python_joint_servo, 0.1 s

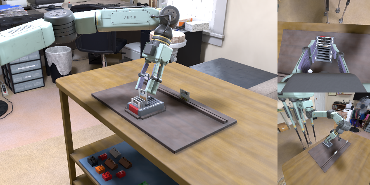R joints -4 98 92 59 -124 -111 133, 688 -276 96, -53 3 -85, 22 97 -11, 45. Torso joints 618. Camera -72 -771 491, 75 51 -42, 57 -82 0
arm.servo_j([-0.077, 1.705, 1.598, 1.037, -2.170, -1.943, 2.329])
arm.gripper.move(0.045)
torso.move(0.618)

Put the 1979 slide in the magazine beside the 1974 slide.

arm.servo_j([-0.080, 1.697, 1.599, 1.041, -2.163, -1.938, 2.331])
arm.gripper.move(0.043)
